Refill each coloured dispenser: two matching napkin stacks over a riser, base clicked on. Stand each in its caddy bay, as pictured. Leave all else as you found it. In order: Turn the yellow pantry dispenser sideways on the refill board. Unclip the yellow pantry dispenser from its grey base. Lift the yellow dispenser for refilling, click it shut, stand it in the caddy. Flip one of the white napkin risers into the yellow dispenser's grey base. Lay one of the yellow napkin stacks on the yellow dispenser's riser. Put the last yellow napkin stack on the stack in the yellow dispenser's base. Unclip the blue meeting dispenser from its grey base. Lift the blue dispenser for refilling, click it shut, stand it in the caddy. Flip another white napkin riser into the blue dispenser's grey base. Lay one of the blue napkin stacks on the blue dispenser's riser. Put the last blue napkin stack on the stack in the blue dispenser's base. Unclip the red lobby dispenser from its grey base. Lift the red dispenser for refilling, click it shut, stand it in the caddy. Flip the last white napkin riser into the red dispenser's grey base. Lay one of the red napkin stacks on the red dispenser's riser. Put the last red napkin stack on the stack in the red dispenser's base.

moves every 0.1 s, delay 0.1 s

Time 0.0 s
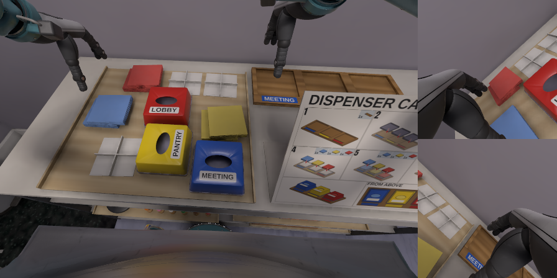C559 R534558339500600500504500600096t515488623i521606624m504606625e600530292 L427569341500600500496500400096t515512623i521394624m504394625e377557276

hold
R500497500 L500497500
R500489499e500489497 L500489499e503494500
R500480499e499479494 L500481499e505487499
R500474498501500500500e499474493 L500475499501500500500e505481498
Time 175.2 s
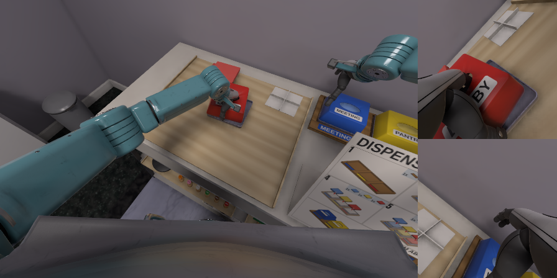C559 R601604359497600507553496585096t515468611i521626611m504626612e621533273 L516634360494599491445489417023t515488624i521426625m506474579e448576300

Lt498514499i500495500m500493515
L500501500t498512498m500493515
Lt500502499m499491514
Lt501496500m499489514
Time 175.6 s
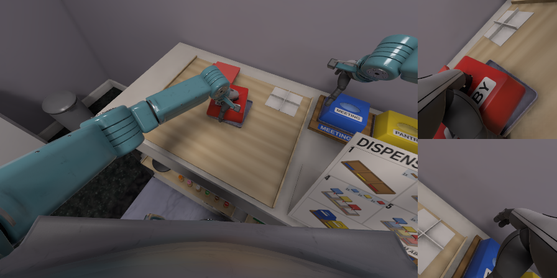C559 R601604359497600507553496585096t515468611i521626611m504626612e621533273 L516634360494599491445489417041t513500623i521421625m506467597e448576300

Lm499488513
Lt501497500m499487512
Lm499485511
Lt500499500m499484510
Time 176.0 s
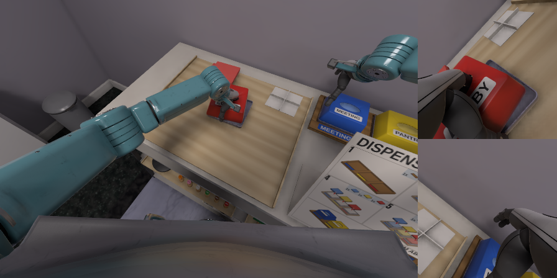C559 R601604359497600507553496585096t515468611i521626611m504626612e621533273 L516634360494599491445489417044t515495623i521421625m504450614e448576299

Lm500483509
Lm500488507
Lm500491505
Lm500494504
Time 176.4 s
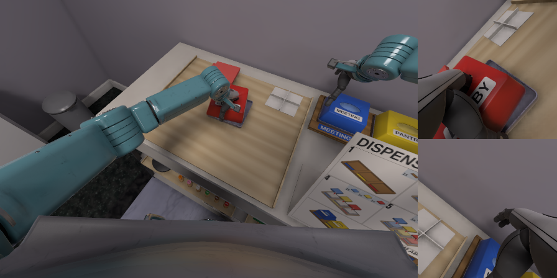C559 R601604359497600507553496585096t515468611i521626611m504626612e621533273 L516634360494599491445489417053t514495623i521421625m504433624e448576299

Rt500501502i500498502m500498502 L500499500m500494504
Rt500503502i500498501m500499500 L500493501m500495504
R498500500t500501501i500498501m500499501 L501485502m500496502
R480502502t500503501i500498501m500499500e493497510 L501475502m500498501
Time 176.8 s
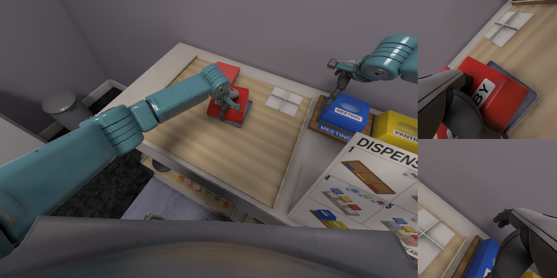C559 R601604359497600507553496585096t515470612i521624612m504625613e621533273 L516631360494599491445490417056t514495623i521421625m504426629e448575300

R459504505499499499500t500506503i500495502m500497501e483497523 L501468502m500498499
R447505507t501509505i500494503m500496501e477499529 L499460503500501500500m500497499
R445506506498499500500m500498501e474500529 L495456501
R446506505498499500500t500494497i500504498m500502500e472501528 L477467496501504499500m500499499
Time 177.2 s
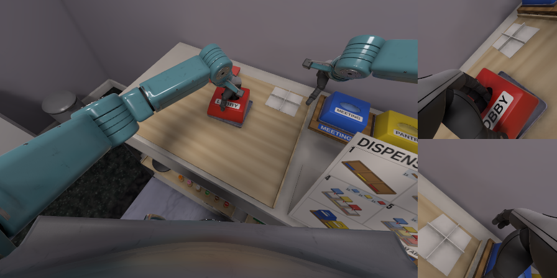C559 R581606362498600505552497586096t515478617i521618615m504621614e612532283 L516615361494599492444490418058t514495623i521421625m504423628e445570304

R446505506499499499500e469503528 L456485492501507498500m500499498
R445506506499499499500i500505498e465504528 L443498490501509498500t500500501
R445505507499499500500m500501500 L441500490501510498500m500499498
R447505506499499500500 L442501490501510499500m500499499
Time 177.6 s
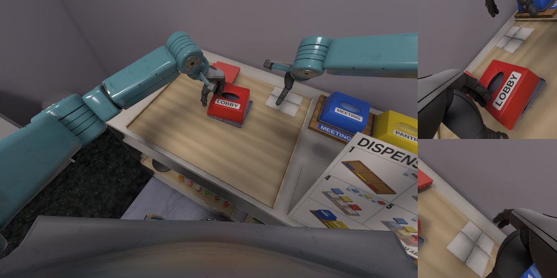C559 R558608364499600503551498586096t515470612i521624612m504624614e598533295 L495611357496600495435494425058t514495624i521421625m504422626e422573301

R447505505499498500500 L442502489501510499500
R446505506499498500500e457505519 L441501490502510498500
R446505506499499499500e453505517 L441501490502509498500
R446505506499499499500e451507514 L442501489501509498500
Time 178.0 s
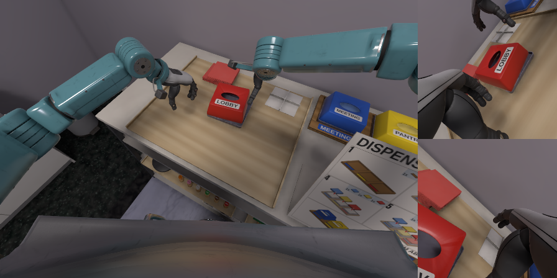C559 R536610367500600501549499587096t515469612i521624612m504624614e579536304 L470611353498600499424498434058t514495624i521421625m504421626e400573291

R449506505499499500500 L445501490501509498500
R467503503 L464500494501506499500
R488501501 L486500498
R500500501500500500500
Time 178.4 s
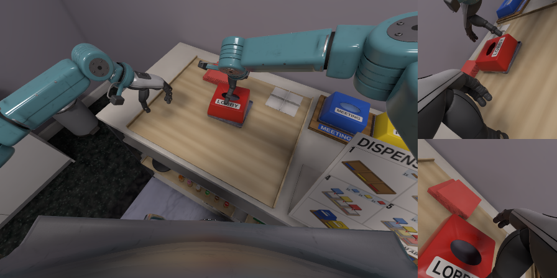C559 R521612368500600500548500588096t515469612i521624612m504624614e566539306 L455611351500600501419501441058t514495624i521421625m504421626e389570283

L501500500499500500500
hold
hold
hold
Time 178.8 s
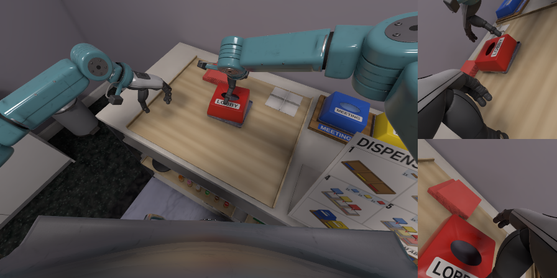C559 R521612368500600500548500588096t515469612i521624612m504624614e566539306 L455611351500600500419500442058t514495624i521421625m504421626e389570283

hold
hold
R500500501
hold
hold
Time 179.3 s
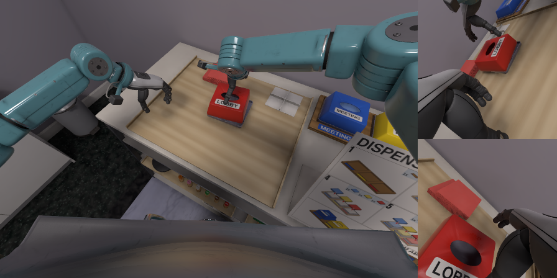C559 R521612369500600500548500588096t515469612i521624612m504624614e566539306 L455611351500600500419500441058t514495624i521421625m504421626e389570283

hold
R496504502500493500500
R493509504500486500500
R494516504500487500500
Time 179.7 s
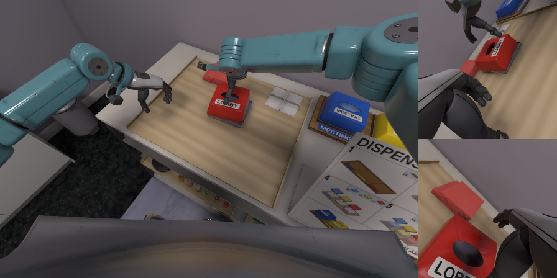C559 R520614369500600500539500592096t515469612i521624612m504624614e566540306 L455611351500600500419500441058t514495624i521421625m504421626e389570283

R496520503500492500500
R498522501
R499521500
R500514500e497505499
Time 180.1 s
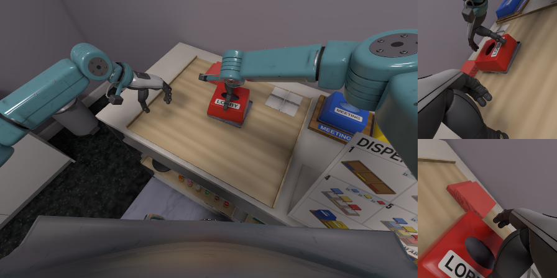C559 R519622370500600500533500595096t515469612i521624612m504624614e565546306 L455611351500600500419500441058t514495624i521421625m504421626e389570283

hold
hold
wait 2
Rt500506503i500494504m500494504
Rt500511506i500488508m500489508
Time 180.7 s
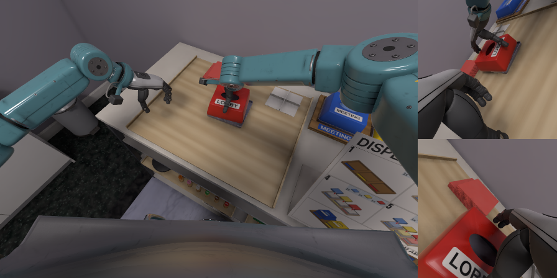C559 R519623370500600500533500595096t515469612i521624612m504624614e564546306 L455611351500600500419500441058t514495624i521421625m504421626e389570283

Rt500511507i500488508m500488508
Rt500505504i500489507m500489507
Rt500497498i500500499m500501498
Rt500501499i500499499m500501497
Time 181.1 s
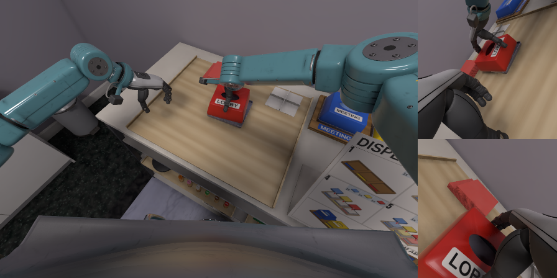C559 R519623370500600500533500594096t515475617i521615620m504615622e564546306 L455611351500600500419500441058t514495624i521421625m504421626e389570283

Rt500504501i500499499
Rt500505502m500499500
Rt500506503i500495503m500495503
Ri500493503
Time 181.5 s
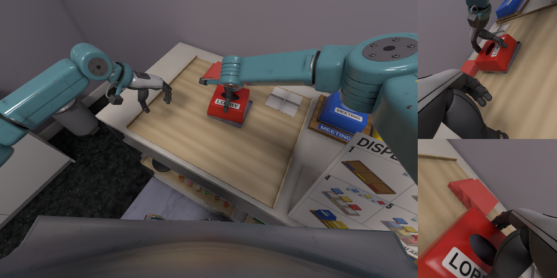C559 R519623370500600500533500595096t515477617i521616618m504616620e564546306 L455611351500600500419500441058t514495624i521421625m504421626e389570283

Rt500505502i500493504m500494503
Rt500506502
hold
R500499500
R501489500
R501478500
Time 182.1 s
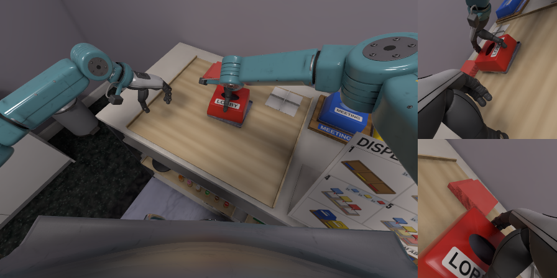C559 R519623370500600500533500595096t516478617i521616619m504616621e565545306 L455611351500600500419500441058t514495624i521421625m504421626e389570283

R500481501
R499492500
hold
hold
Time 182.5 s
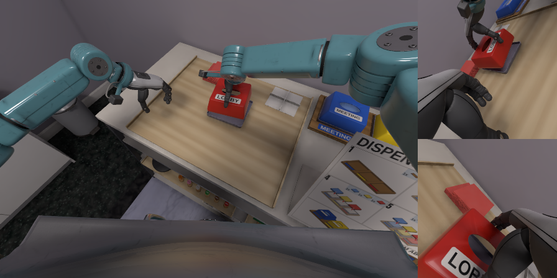C559 R519617370500600500533500594096t516478617i521616619m504616621e566542306 L455611351500600500419500441058t514495624i521421625m504421626e389570283

Rt498504501
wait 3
R499500500
hold
hold
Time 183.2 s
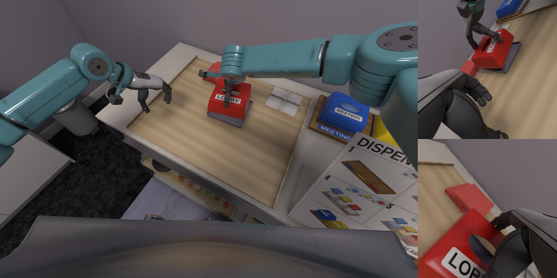C559 R518617370500600500533500594096t515479617i521616619m504616621e566542306 L455611351500600500419500441058t514495624i521421625m504421626e389570283

hold
Li500499500
Lt500504500i499493501m500510495
Lt501508501i497483501m501526480
Lt501511500i495481500m502532461
Lt501512498i496483497m502521458
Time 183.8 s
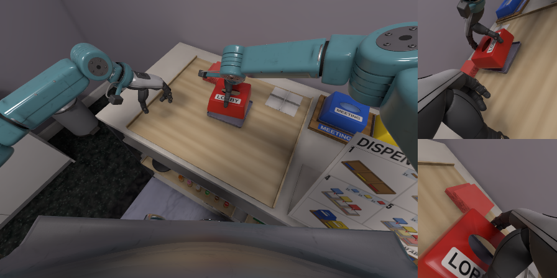C559 R518617370500600500533500594096t515479617i521616619m504616621e566542306 L455611351500600500419500441061t515503625i518404626m505448603e389570283

Lt500510498i497490497m501508472
Lm500501489
Lm500501496
hold
